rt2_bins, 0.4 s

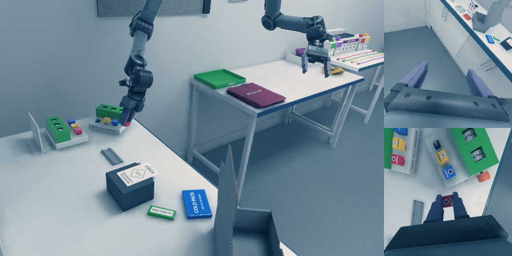R 323 -476 1002, -12 -32 -94, -72 68 -14, 25. L 346 367 1219, 73 -28 -63, -28 -95 10, 94. Base. Camera 1454 -532 1613, -83 26 -49, 25 96 8

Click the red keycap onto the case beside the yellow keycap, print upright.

0 118 113 137 136 77 47 254 128 128 128 128 128 128 0 128 128 128
